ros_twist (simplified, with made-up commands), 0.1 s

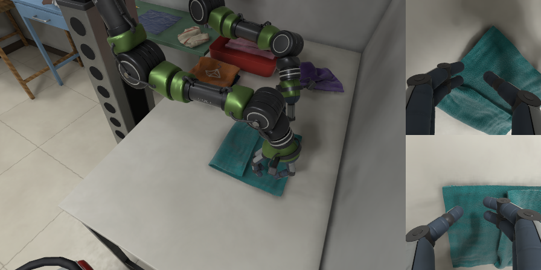R 618 -257 71, -5 0 -100, -100 -6 5, 28, tips 0 -23 145, 12 22 146, -12 22 146. L 603 -30 83, 9 -1 -100, 54 -84 6, 28, tips 0 23 146, 12 -22 147, -12 -22 147. Base. Camera 604 -670 659, -28 59 -76, 90 43 0

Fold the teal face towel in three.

right_twist: {linear: {x: 0.005, y: -0.002, z: -0.004}, angular: {x: 0.00, y: 0.00, z: 0.00}}
right_gripper: {position: 0.029}
right_thumb: {thumb_x: 0.000, thumb_y: 0.000, thumb_z: 0.000}
right_index: {index_x: 0.000, index_y: 0.000, index_z: 0.000}
right_middle: {middle_x: 0.000, middle_y: 0.000, middle_z: 0.000}
left_twist: {linear: {x: 0.009, y: 0.005, z: 0.003}, angular: {x: 0.08, y: -0.05, z: -0.65}}
left_gripper: {position: 0.028}
left_thumb: {thumb_x: 0.000, thumb_y: 0.000, thumb_z: 0.000}
left_index: {index_x: 0.000, index_y: 0.000, index_z: 0.000}
left_middle: {middle_x: 0.000, middle_y: 0.000, middle_z: 0.000}
cmd_vel: {linear: {x: 0.000, y: 0.000}, angular: {z: 0.00}}
